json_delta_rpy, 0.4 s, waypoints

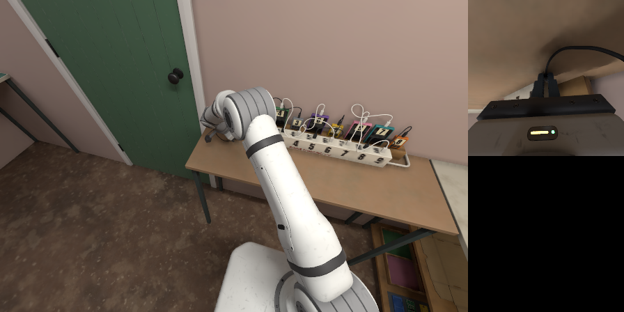R 640 353 16, 45 -38 -81, 64 77 0, 8. Base. Camera -5 172 705, 59 19 -78, 30 -95 0

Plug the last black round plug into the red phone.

{"arm": {"position": {"x": 0.2, "y": 0.2, "z": -1.3}, "rotation": {"roll": 0.0, "pitch": 0.0, "yaw": 0.1}, "grip": 0.00}, "base": {"forward": -0.1, "left": 0.0, "turn_left": 0.0}}
